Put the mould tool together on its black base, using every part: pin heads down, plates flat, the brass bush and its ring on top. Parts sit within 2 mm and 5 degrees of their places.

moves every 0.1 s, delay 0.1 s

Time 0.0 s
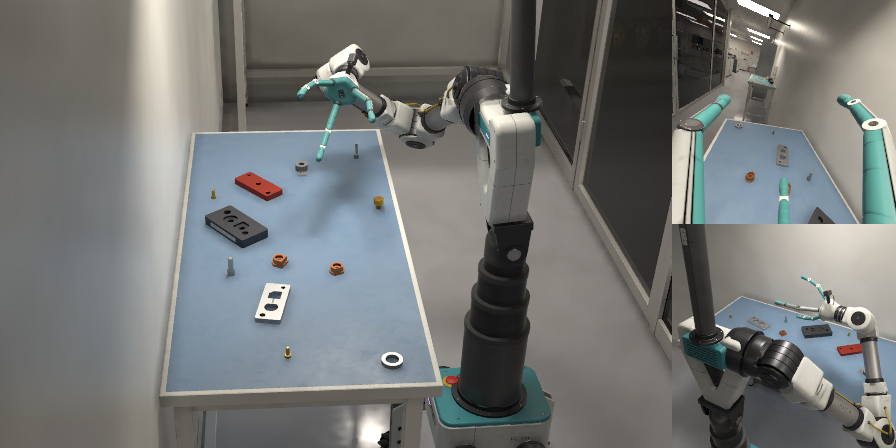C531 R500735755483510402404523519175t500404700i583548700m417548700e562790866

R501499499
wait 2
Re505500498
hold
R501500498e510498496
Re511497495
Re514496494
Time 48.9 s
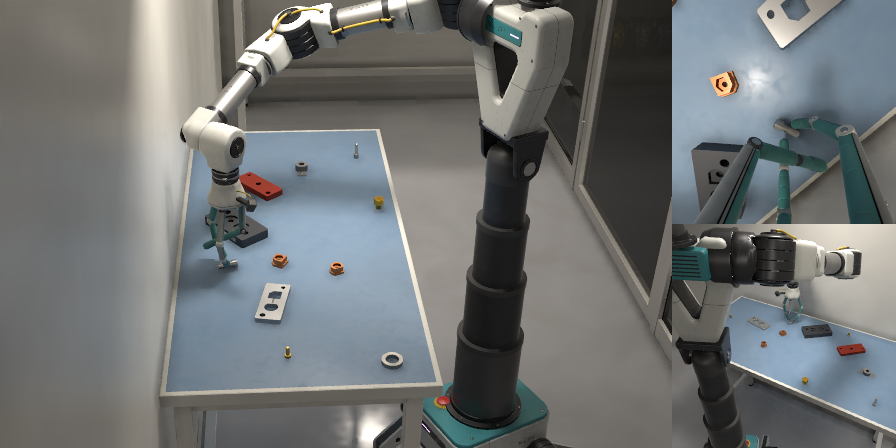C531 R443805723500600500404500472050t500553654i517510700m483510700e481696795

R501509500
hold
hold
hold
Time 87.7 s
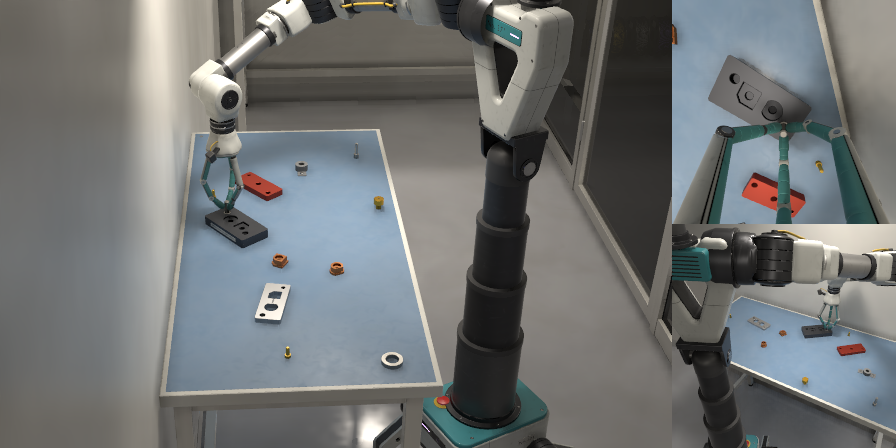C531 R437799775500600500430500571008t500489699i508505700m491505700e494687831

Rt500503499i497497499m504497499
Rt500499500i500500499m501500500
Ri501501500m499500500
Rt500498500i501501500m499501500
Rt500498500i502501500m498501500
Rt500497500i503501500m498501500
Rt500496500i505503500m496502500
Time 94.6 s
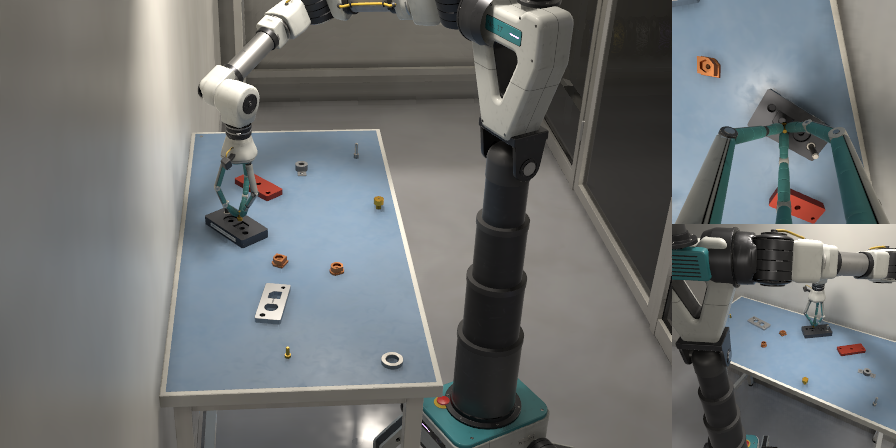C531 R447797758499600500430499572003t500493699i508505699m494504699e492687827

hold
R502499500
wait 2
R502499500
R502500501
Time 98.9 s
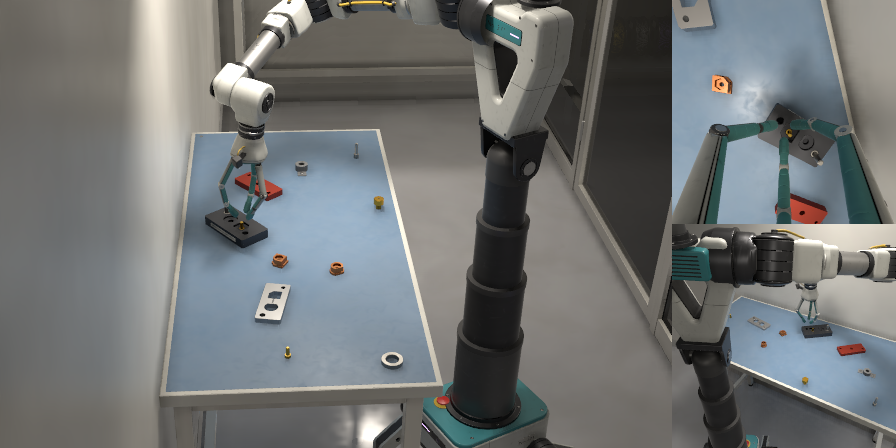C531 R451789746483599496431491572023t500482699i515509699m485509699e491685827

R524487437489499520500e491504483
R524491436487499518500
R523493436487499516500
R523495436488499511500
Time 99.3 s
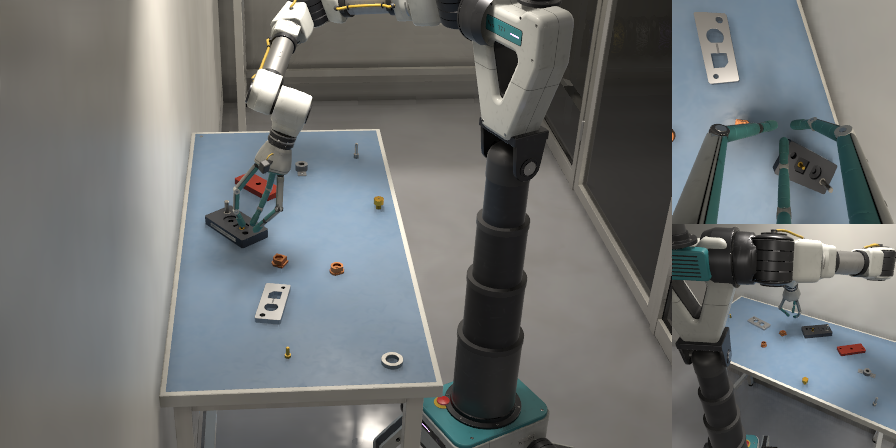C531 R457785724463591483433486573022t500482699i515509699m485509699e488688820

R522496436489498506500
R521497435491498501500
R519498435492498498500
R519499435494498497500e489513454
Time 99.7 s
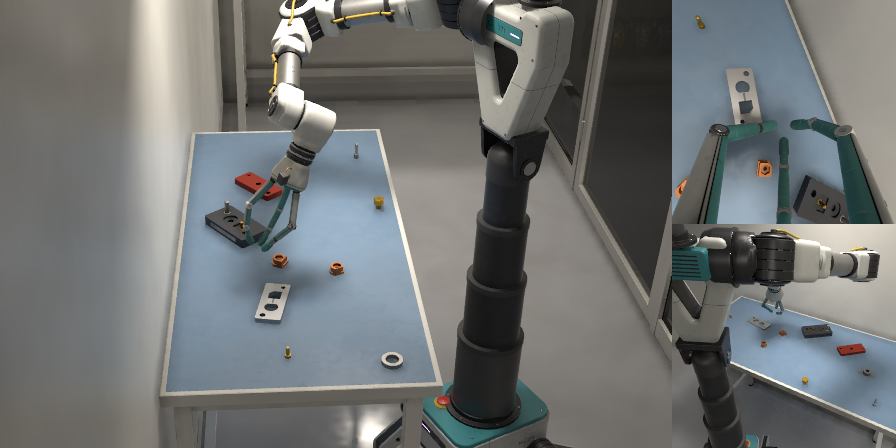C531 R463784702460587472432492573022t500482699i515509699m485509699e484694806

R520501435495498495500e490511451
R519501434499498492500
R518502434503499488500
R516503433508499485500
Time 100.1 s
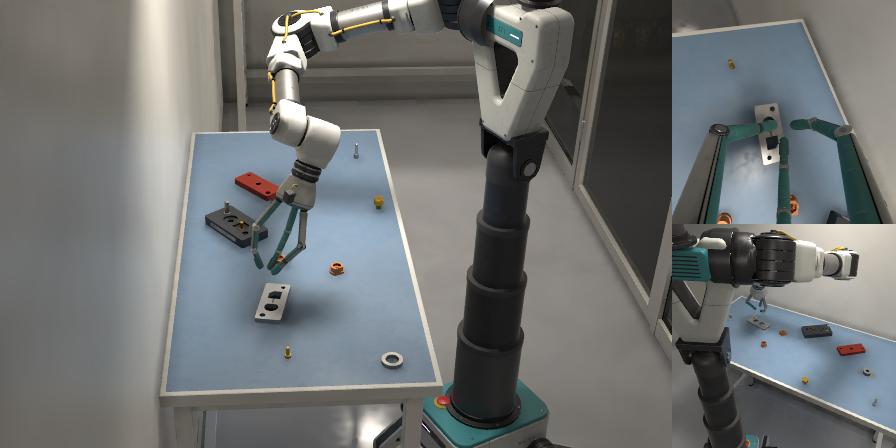C531 R470785680468590470430499572022t500482699i515509699m485509699e480698787

R516505432512499483500
R516508432514499483500
R517511433515500483500
R516517440515500485500
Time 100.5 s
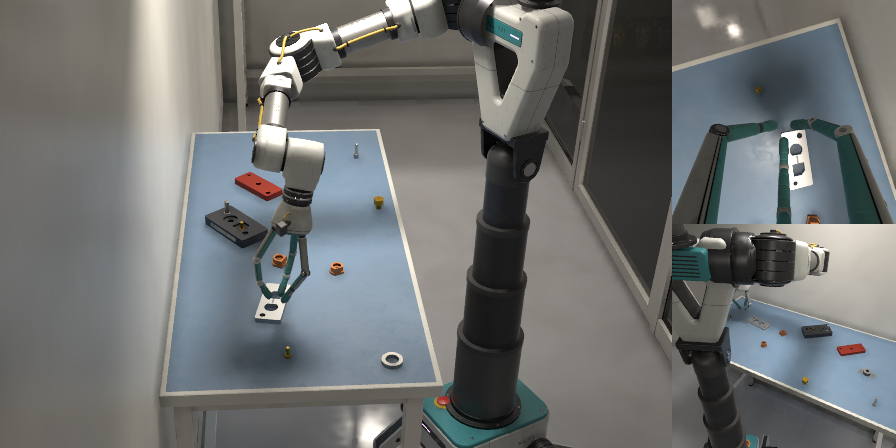C531 R476789658487598484430502571022t500482699i515509699m485509699e483700757

R514521448514500488500
R510523464511500491500
R507522479507500495500
R503515492504500498500
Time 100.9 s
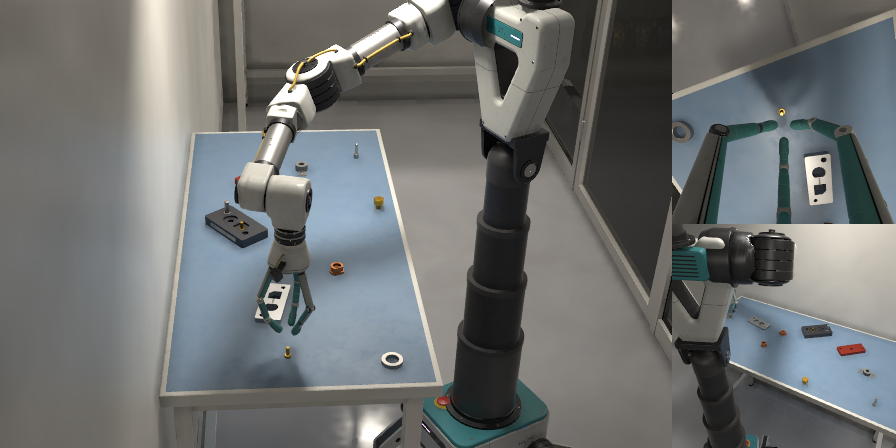C531 R480796645500600499430500571022t500482699i515509699m485509699e494703732

hold
hold
hold
hold
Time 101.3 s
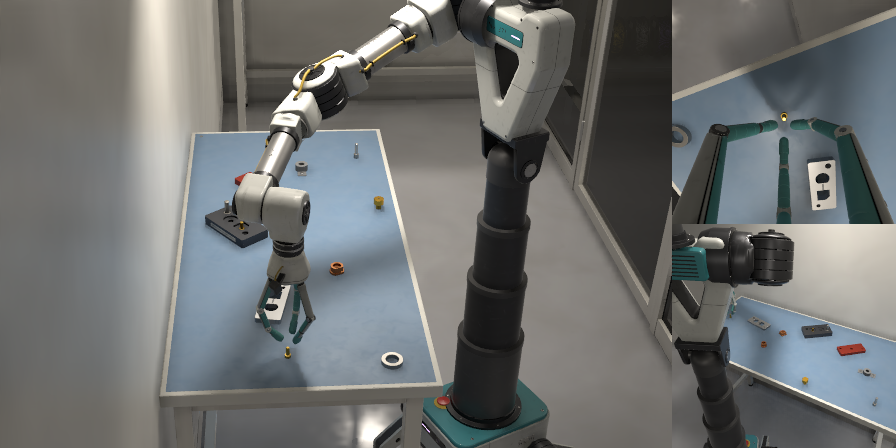C531 R480799645500600500430500571022t500482699i515509699m485509699e495704730

R500501496t500501500i498499500m502499500
R499504492t500505499i493496498m507496498
R499509491t500501500i499499500m501499500
R499512492t500504499i495497498m505497498
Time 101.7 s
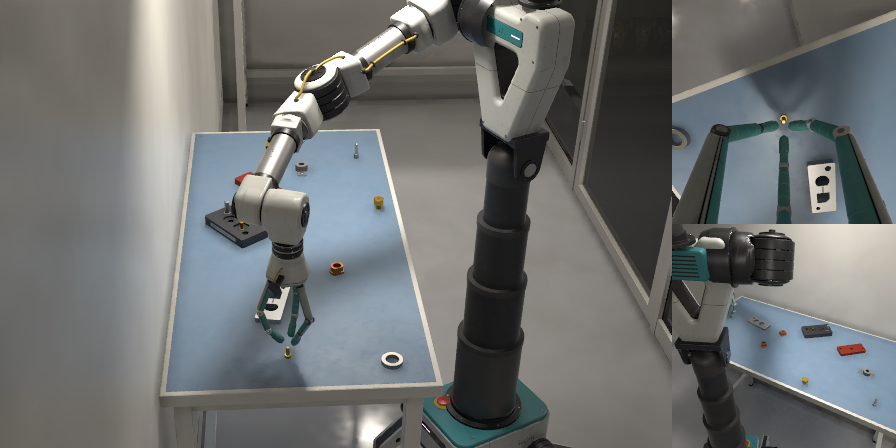C531 R480800643500600500430500571014t500485699i511506698m489506698e497704727

R500513496t500499501i503502501m497502501
R501510497499500500500
R501506499t500498501
hold
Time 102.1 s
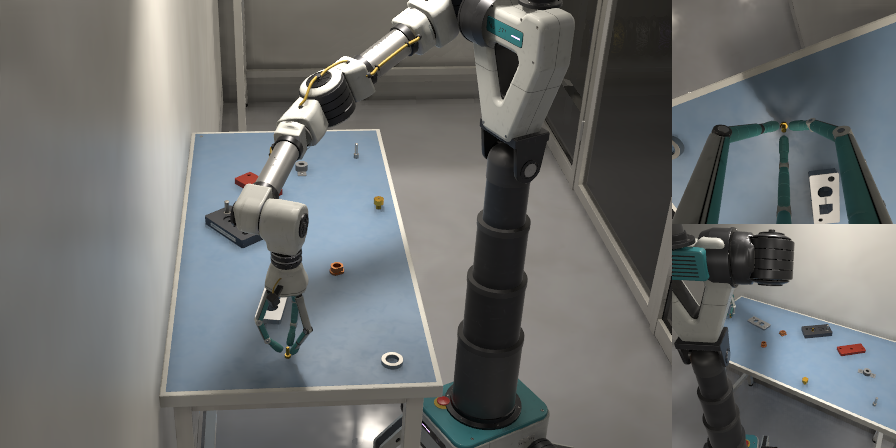C531 R479804641500600500430500571018t500485700i514508699m487508699e499706725

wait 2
Rt500503500i498499500m502499500
Rt500505500i496498500m504498500
Rt500505500i496498500m504498500
Rt500505500i496498500m504498500
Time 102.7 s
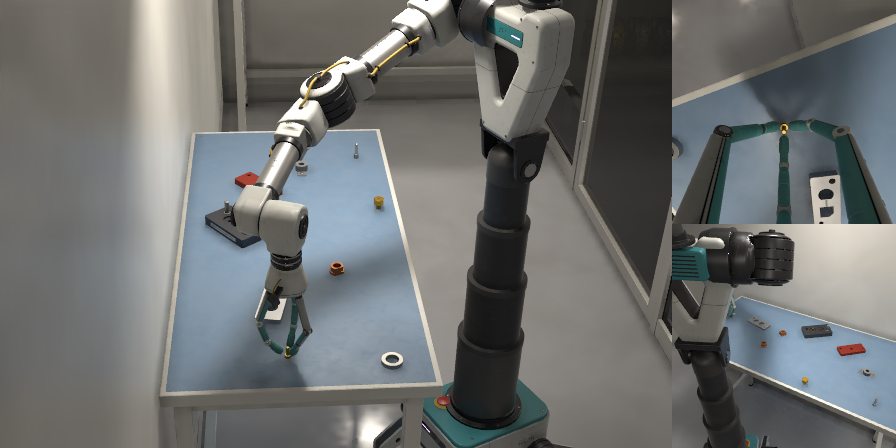C531 R479804641500600500430500571011t500489700i510506699m490506699e499706725

Rt500505500i496497500m504498500
Rt500505500i496497500m504498500
Rt500501500i499499500m501499500
Rt500505498i494497497m506496497
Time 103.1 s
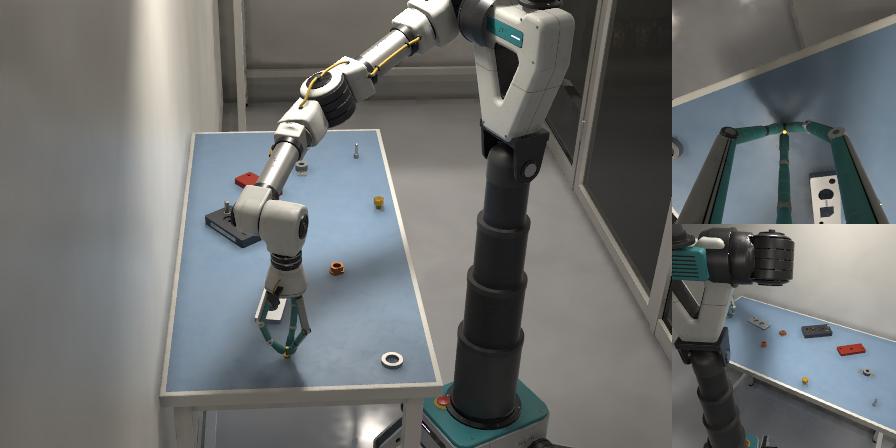C531 R479804641500600500430500571005t500493700i508505700m492505700e499706725

Rt500509496i489494495m511493495
hold
hold
Rt500507497
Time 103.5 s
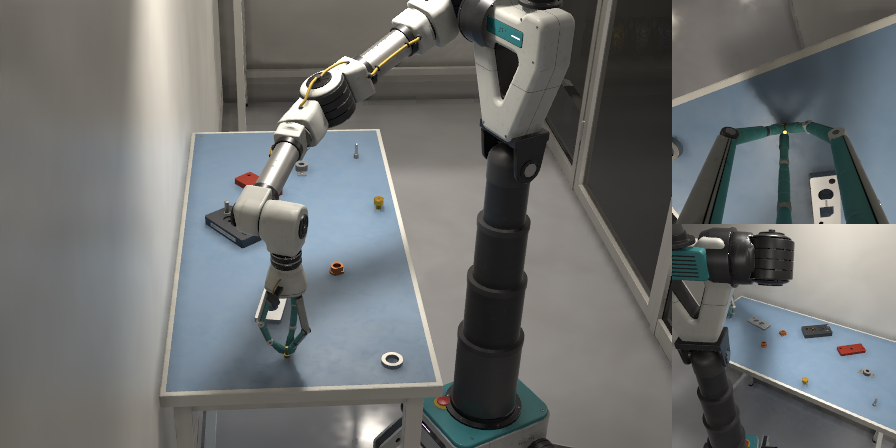C531 R479804641500600500430500571003t500494699i507505699m492505699e499706725

hold
hold
R501488501499501501500
R501477505497501503500
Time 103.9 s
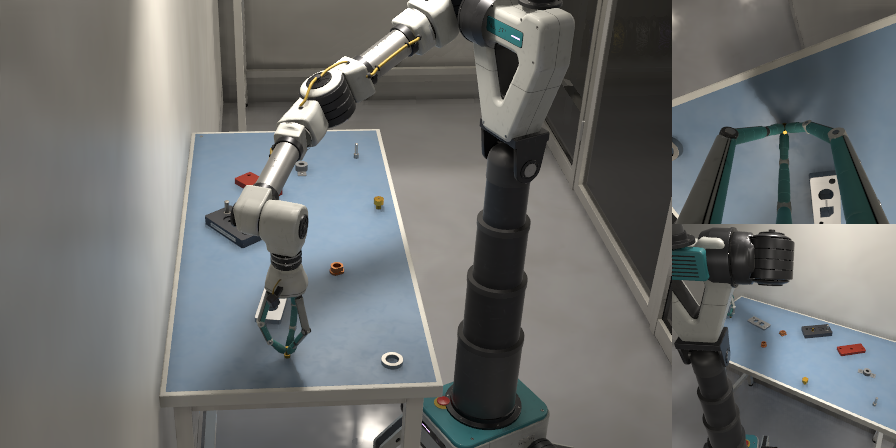C531 R479804641500600500430500571003t500494699i507505699m492505699e499706726

R497465516493502506500
R494461530489503508500
R490464546485504511500
R488469556483505513500
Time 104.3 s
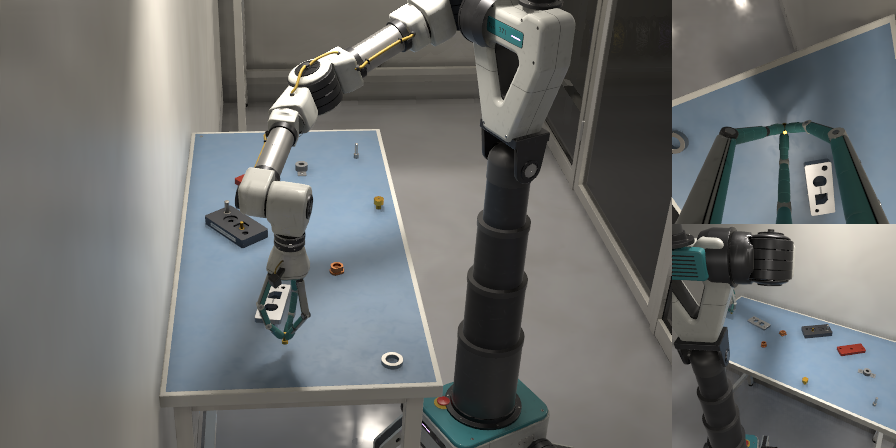C531 R476792649491599488432502574003t500494699i507505699m492505699e487701745

R488477564483505515500
R488482566484505515500
R487487567486505515500
R486489567488506514500
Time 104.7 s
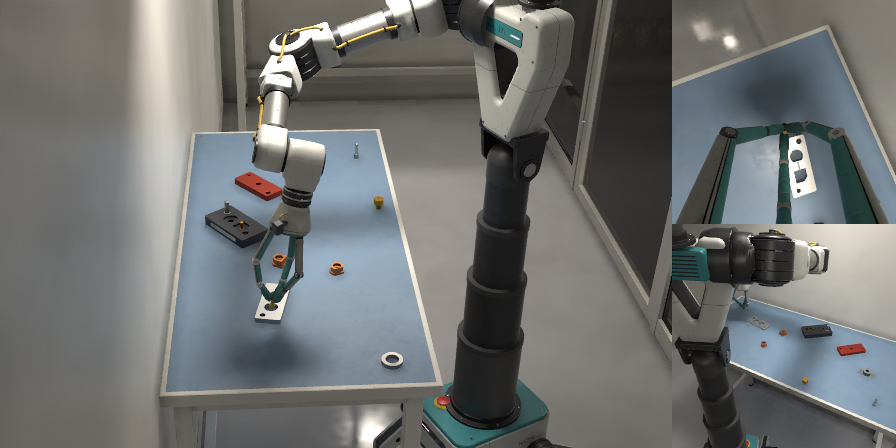C531 R470786667474593472436505576003t500494699i507505699m492505699e480697777

R485492567494507511500
R484493567499507507500
R482494566502507504500
R481495566504508502500t500506498m511495495
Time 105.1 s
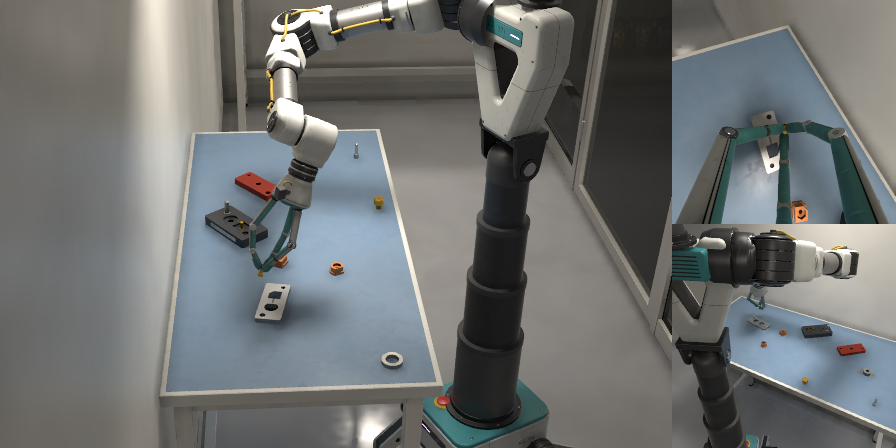C531 R464783689461586468441503581003t500494699i507505699m492505699e482695800

R480496566504508502500
R480497566505508501500
R480498566506508500500
R480499566507508497500
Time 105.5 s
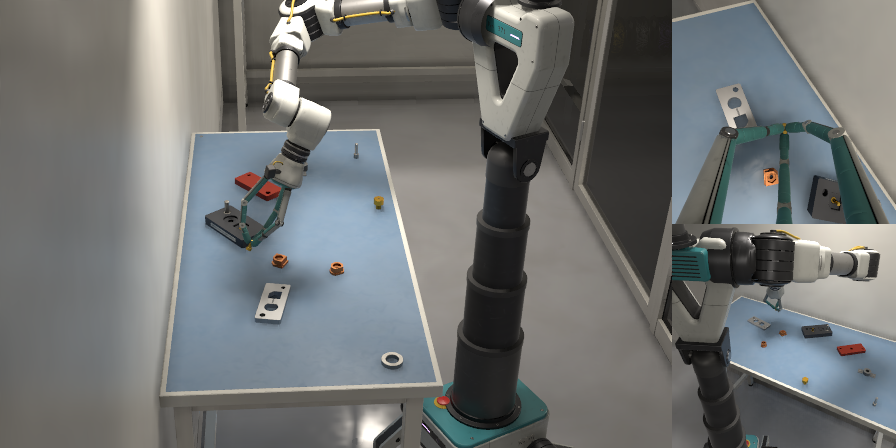C531 R456782712457587476449499586003t500494699i508505699m493505699e487690816

R479500566509507492500
R477500566510507486500
R476501565510506482500e512483525
R476502564509506479500
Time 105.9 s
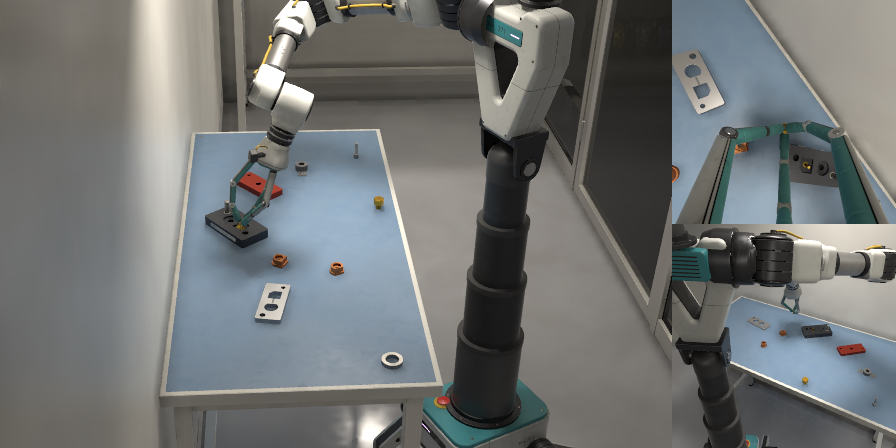C531 R449783735465593488456495589003t500494699i508505699m493505699e492685827

R476505564508506478500
R476508563506506478500
R480517555504505481500
R484526543502503485500
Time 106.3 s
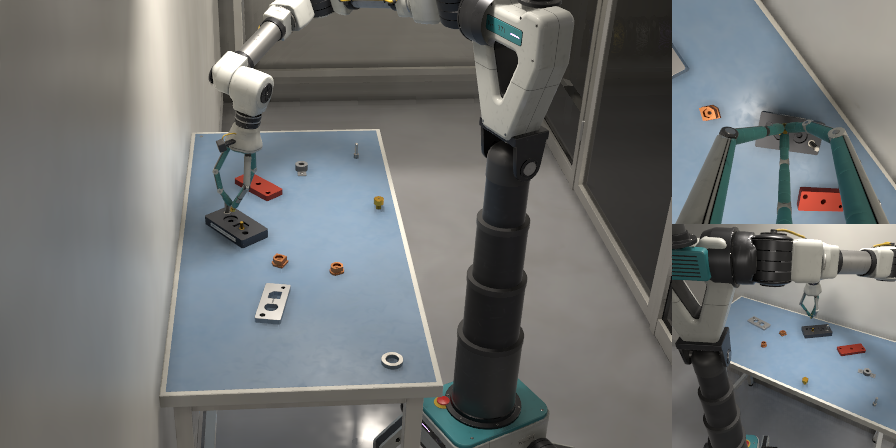C531 R442786758489599498461497592003t500494699i508505699m493505699e494684831

R491531526502502490500
R497529512
R500520503
hold
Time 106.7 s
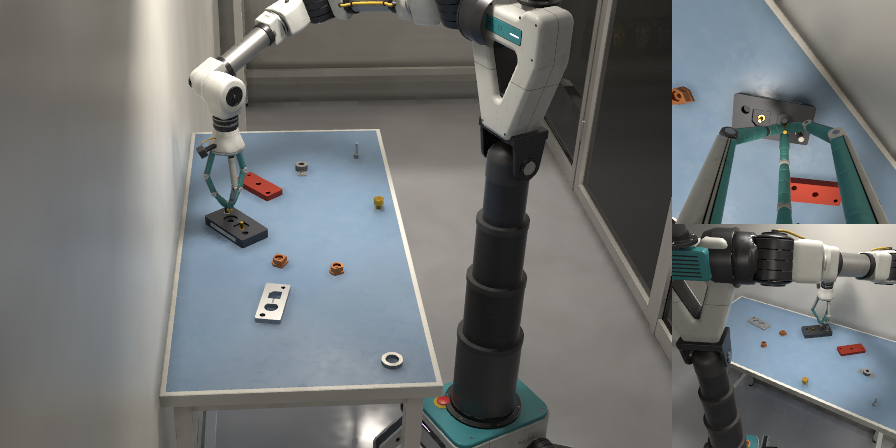C531 R439796767501600500463500593003t500494699i508505699m493505699e493688829

hold
R502499500500500501500i489495495m510494496
hold
hold
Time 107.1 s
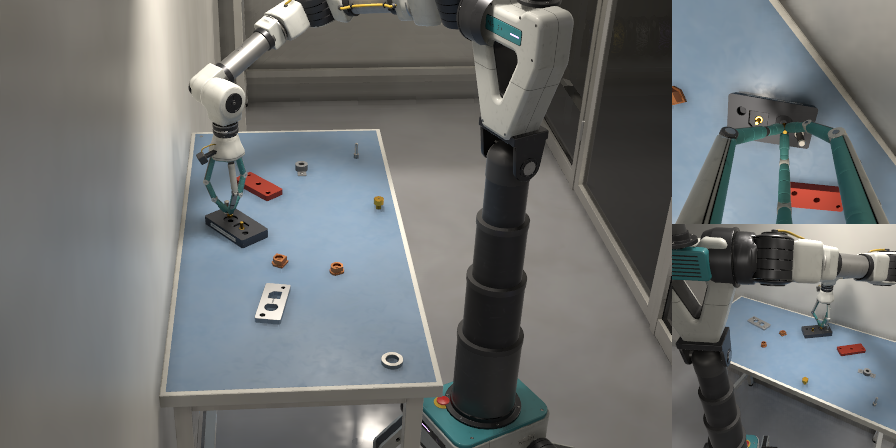C531 R439798767500600500463500593003t500493699i507505699m493505699e493688829

hold
R502500499
R502502498
R502503498499500500500
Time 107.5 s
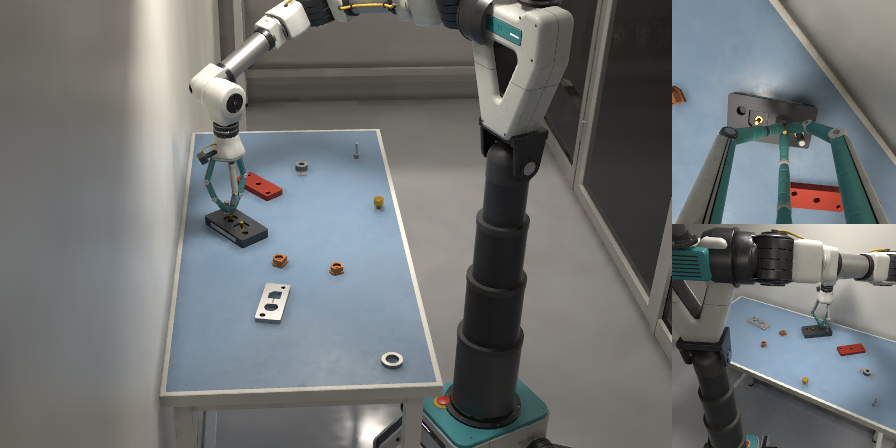C531 R440798767500600500463500593003t500493699i507505699m493505699e493688828

R502504499
R502504500
R502504500
R501503499
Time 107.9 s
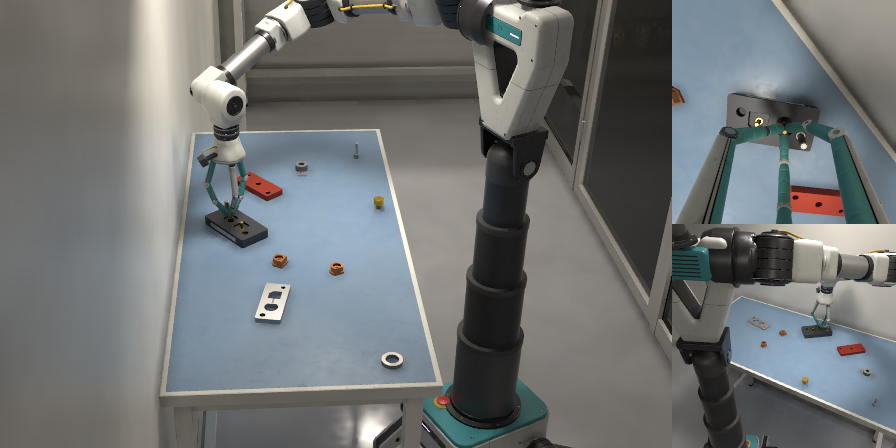C531 R440800767500600499463501593003t500493699i507505699m493505699e493689828

R501502499
R501501499
R502502500
R502502500
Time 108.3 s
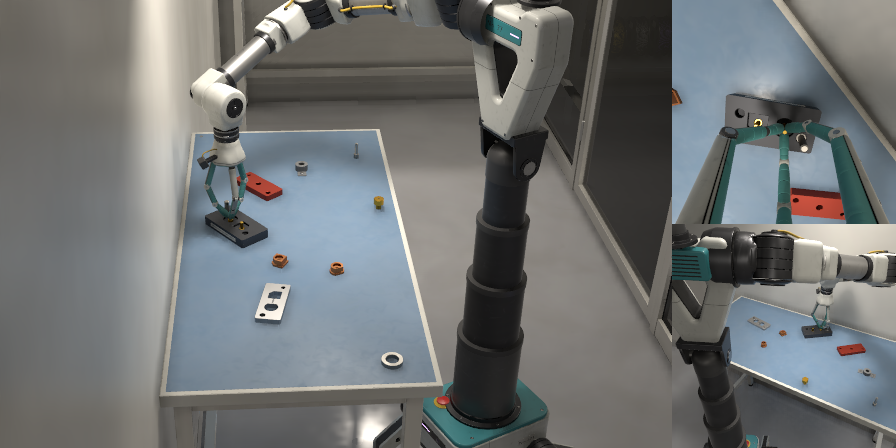C531 R440801767500600499463501593003t500493699i507505699m493505699e493690828

R502502500
hold
hold
hold
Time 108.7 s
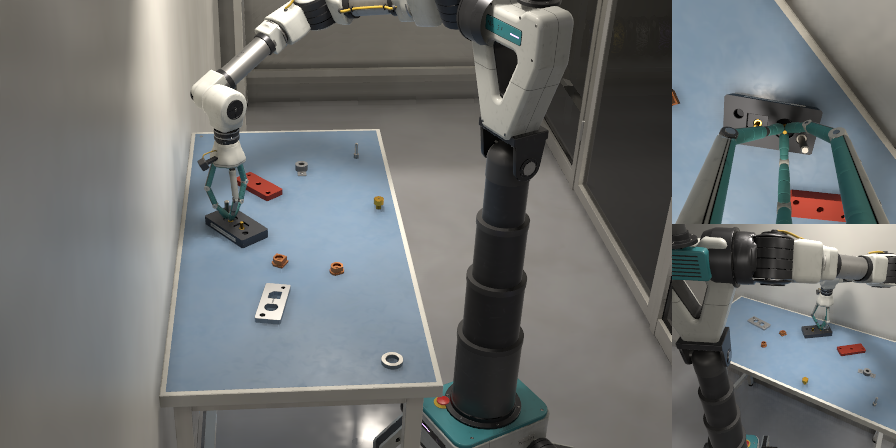C531 R440802767500600499463501593003t500493699i507505699m493505699e493690828

R501499499t500505498i492496497m508496497
Rt500502499i497499499m503498499
Rt500499500i501500500m499500500
Rt500499500i501501500m499501500
Rt500498500i501501500m499501500
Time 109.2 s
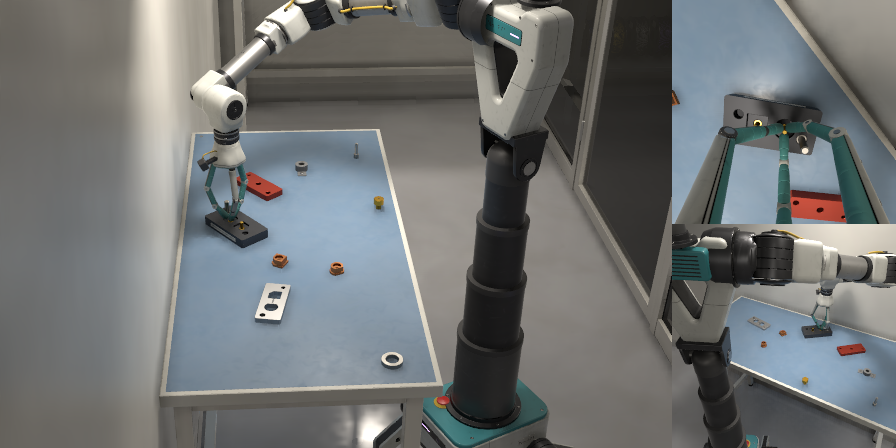C531 R440802767500600499463501593007t500492699i509506699m491506699e493690828

Rt500498500i502501500m498501500
R502498500t500494500i504502500m496502500
Rt500489500i509505500m491505500
Rt500485500i513507500m487507500
Rt500487500i512506500m489506500
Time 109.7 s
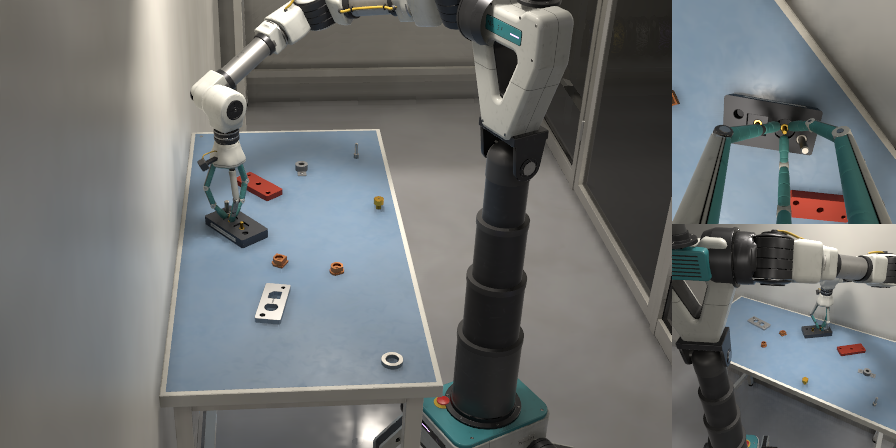C531 R440802767500600499463501593030t500479699i518511699m481511699e493690828

hold
hold
hold
hold
R501496499
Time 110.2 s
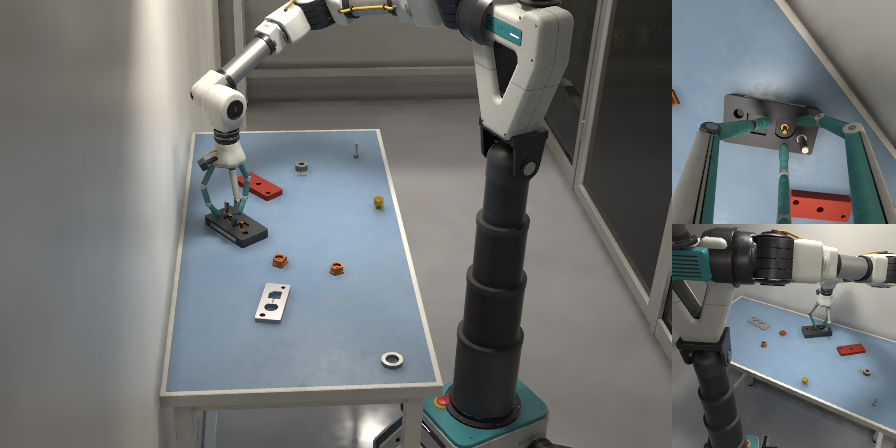C531 R440802767500600499463501593045t500472699i525514699m475514699e493690828

R501487499
R502477499
R506464495500498503500
R512457489500495507500
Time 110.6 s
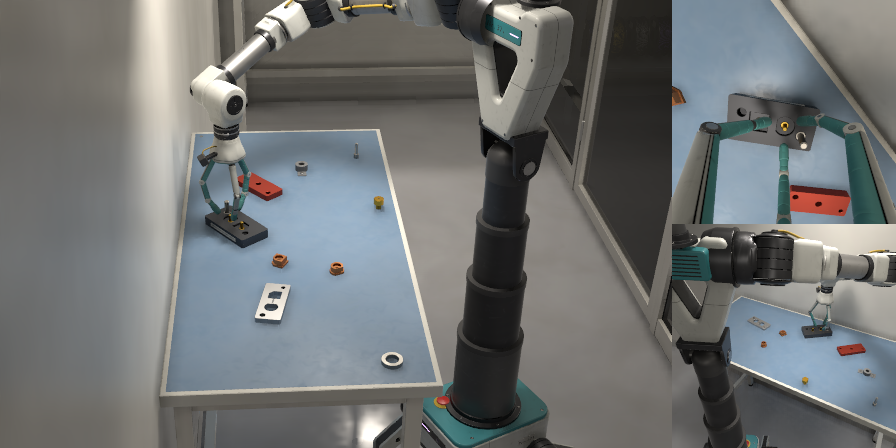C531 R440796766499600499463500593045t500472699i525514699m475514699e493688830

R523459477499492512500
R532467467499489515500e507485514
R540478458498487517500e503490506
R543487453498485516500
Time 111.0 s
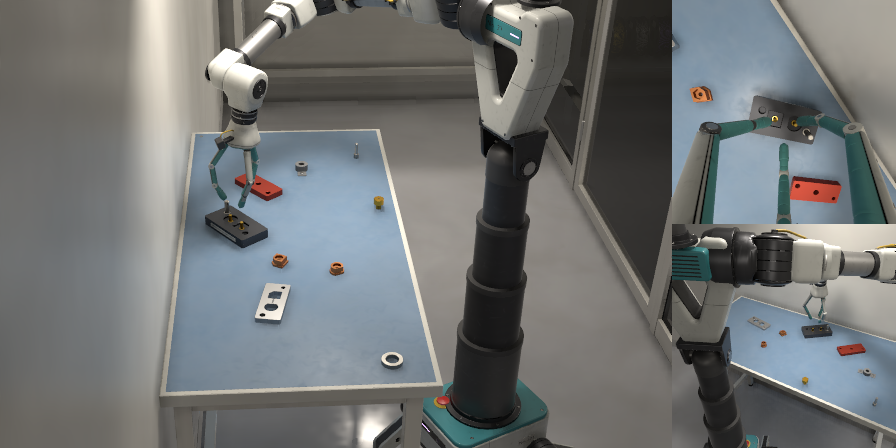C531 R447785757484599497453495588045t500472699i525514699m475514699e496682834

R543495450499484510500
R543503449500483501500
R539511450503484493500
R535519453504485487500
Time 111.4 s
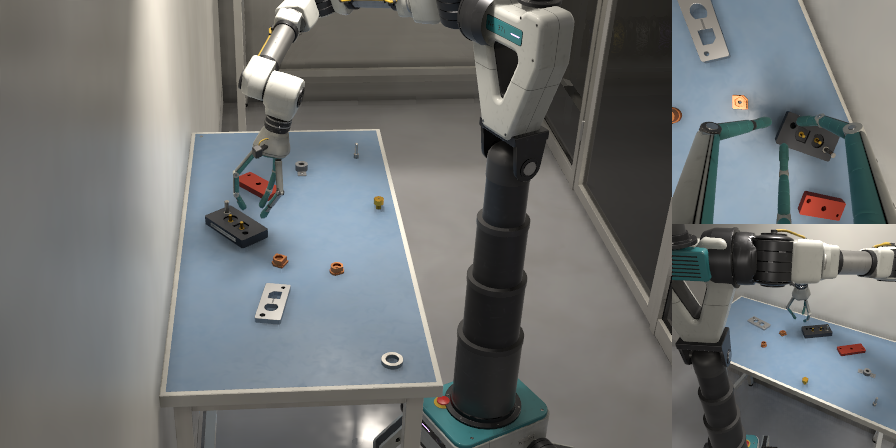C531 R461785740479597493437492578045t500472699i525514699m475514699e491685827

R529528461506486485500
R523534468506488485500
R516534479505490488500
R510529487503493492500
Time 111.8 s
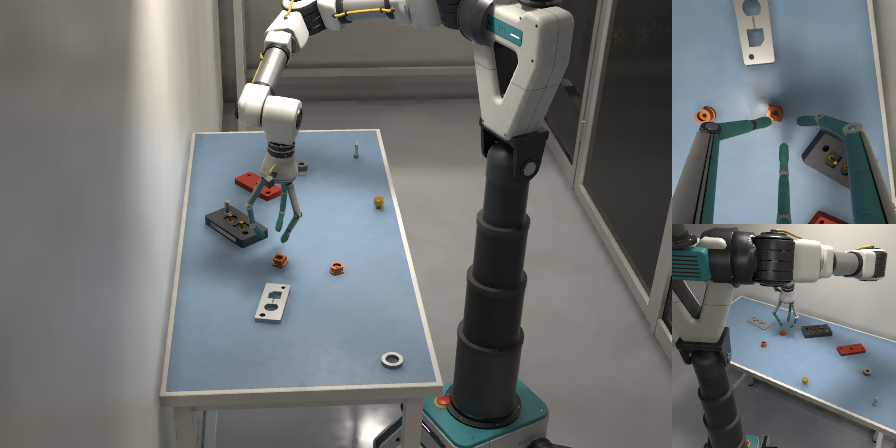C531 R470795729496600498426498567045t500472699i525514699m475514699e485692813

R505519495502496496500
hold
hold
hold
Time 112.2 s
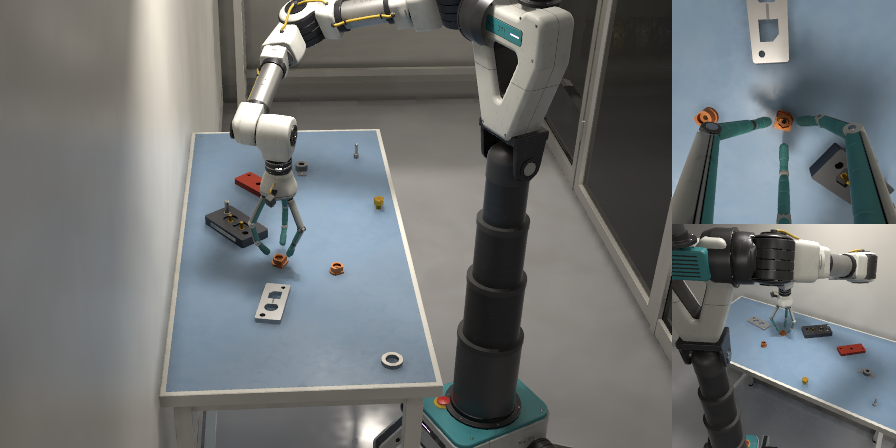C531 R471801728500600500423500564045t500472699i525514699m475514699e485695809

hold
R501501497m501500500
R500505495500499500500t500504499i494497499m506497499
R500509494t500501500i499500500m501499500
R500511496t500502500i498499500m503498500
R501511498t500499501i501501501m498501501
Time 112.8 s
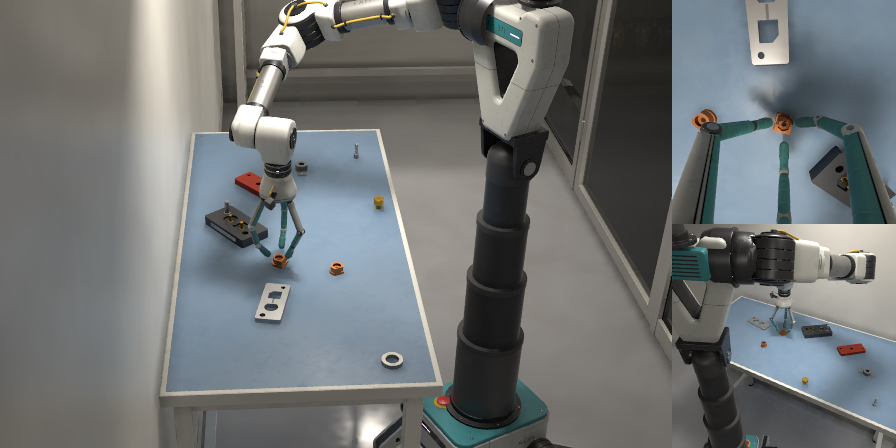C531 R471803727500600500423500564039t500474699i523513699m478513699e485696807

R502509499
hold
hold
hold
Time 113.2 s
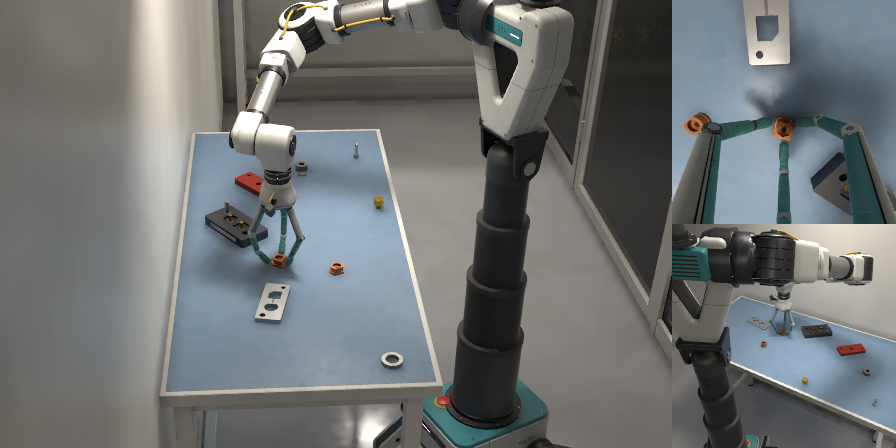C531 R471806726500600500423500564041t500473700i523514699m477513700e485697807

hold
R501499500t500505500i496497500m505497500
hold
Rt500505500i496497500m505497500
Rt500505500i496498500m505497500
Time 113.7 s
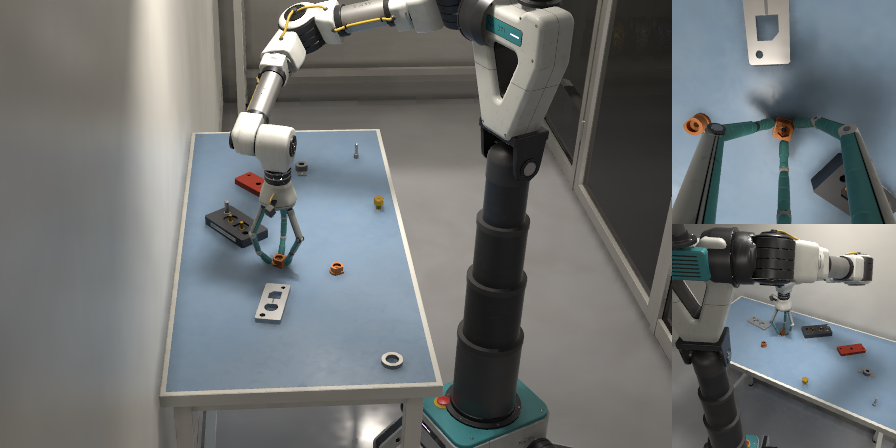C531 R471806726500600500423500564030t500478700i519511699m482510700e485697807

Rt500505500i496498500m505497500
Rt500505500i496498500m505497500
Rt500500499i499500500m500500499
Rt500505498i494497498m507496497
Rt500509497i489494496m512493495
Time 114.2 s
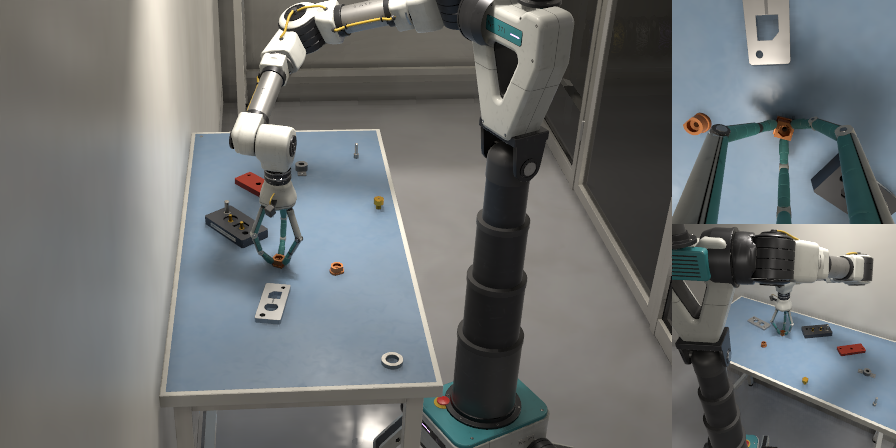C531 R471806726500600500423500564025t500481699i517510700m484509700e485697807

Ri490494496
Rm511494497
Rt500507498
hold
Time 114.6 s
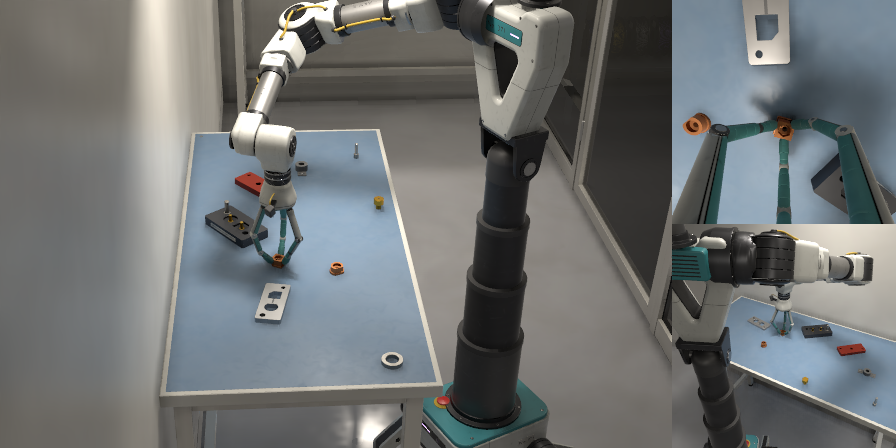C531 R471806726500600500423500564022t500483699i516509699m485508700e485697807

hold
R502490499500503500500
R502482500499507501500e499490506
R501476500499514502500
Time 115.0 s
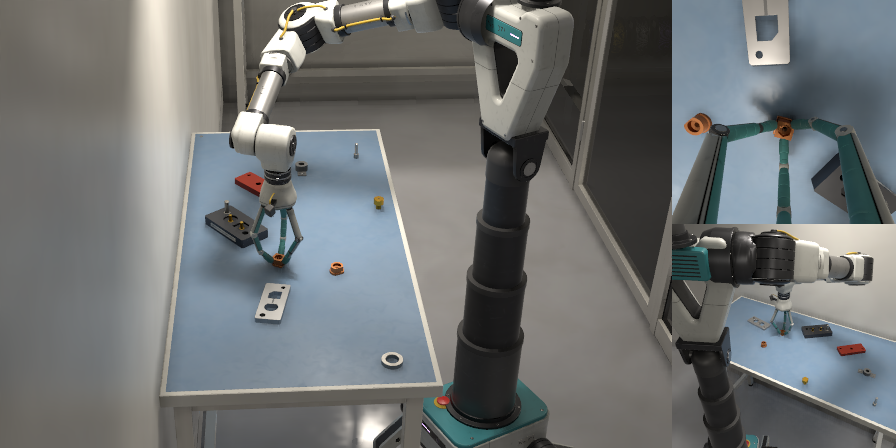C531 R471804726500600500425500566022t500483699i516509699m485508700e485696807

R501477502499520502500
R500478502498524502500t500508498i488493496m512494496
R499480504498525502500t500510497i487493495m513493495
R498481505498526503500t500511497i485492495m515492495
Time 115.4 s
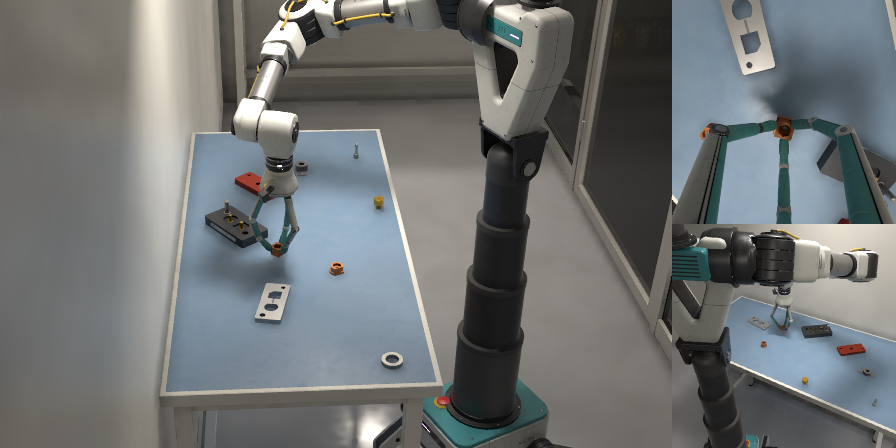C531 R470797727497600498444500583022t500483699i516509699m486508700e485693811

R499483505498526503500
R498484505497526503500t500510497
R498485506497526502500m515492494
R497486507497526502500
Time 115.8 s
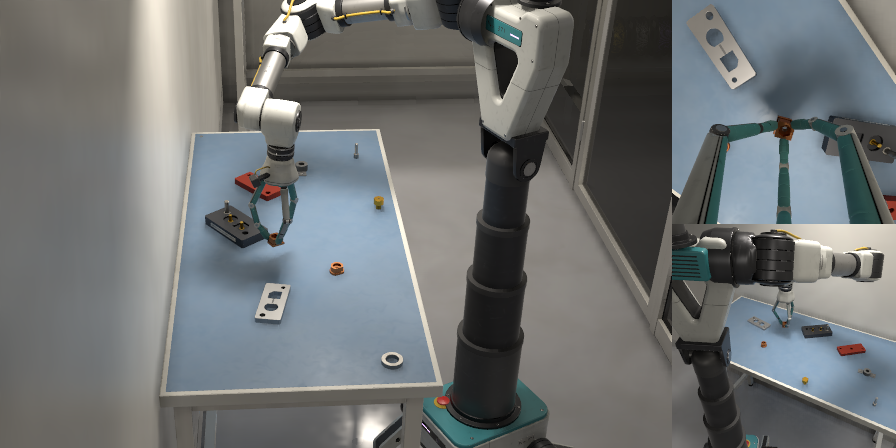C531 R469792729493600496471501596022t500483699i516509699m486508700e486691815

R497487507497526502500
R496488507497526503500
R496489508496526502500
R496489508496525502500
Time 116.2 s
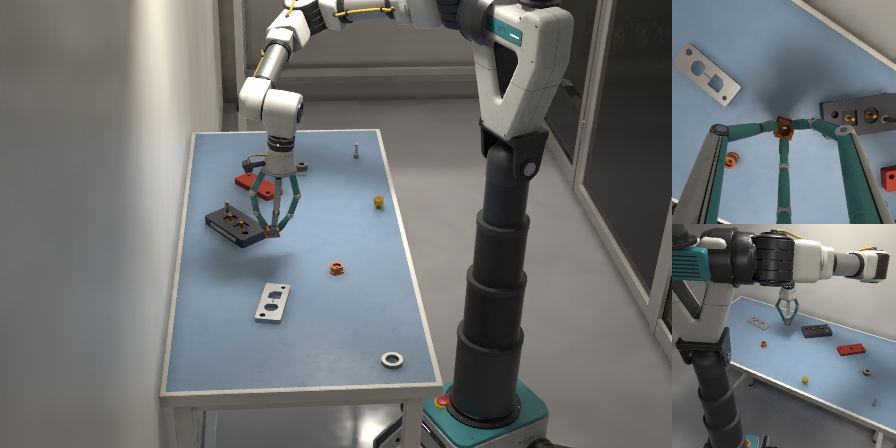C531 R467788731489599495501505600022t500483699i516509699m486508700e488690819

R496490509496525502500
R496491509496526502500
R496492509496526502500
R495492509496526502500e505495511
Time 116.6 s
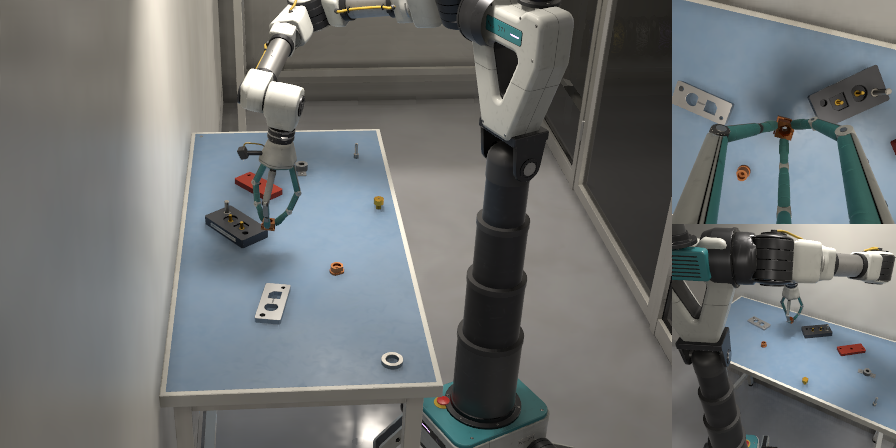C531 R465785734485599494530510595022t500483699i516509699m486508700e490689823

R495493509496526501500e505495511
R495493509495525501500e506495511
R495494509495525501500
R495495510495526501500
